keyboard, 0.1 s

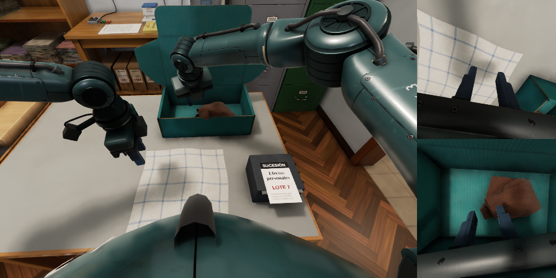R -43 381 513, 4 91 40, 95 -16 28, 34. L -176 376 280, 7 100 6, -19 -5 98, 34. Base. Head -3 49. Camera 491, 0 75 66, 100 0 0

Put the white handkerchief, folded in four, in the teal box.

R> d3 r14 s8 k1 q2 L> f7 s8 k1 e3 j1
